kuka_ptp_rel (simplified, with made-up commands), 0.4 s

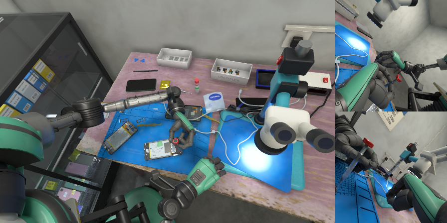R joints 24 21 -61 106 -42 -53 67, 495 46 49, 61 10 -79, 76 24 61, 0, tips 13 40 123, 21 48 125, 4 50 125, -12 51 122, -28 53 109. L joints 39 36 -39 61 128 -96 -19, 408 148 86, -81 -57 -15, -58 82 3, 0, tips 17 -38 106, 19 -54 108, 7 -45 63, -10 -43 56, -22 -41 51. Torso joints 245. Camera 362 -77 694, 13 52 -84, 88 -45 -15

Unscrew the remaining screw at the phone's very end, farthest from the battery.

R: GRIP(0.2)
L: PTP_REL {A1 -0.21, A2 0.13, A3 0.06, A4 -0.01, A5 0.00, A6 -0.09, A7 -0.21}
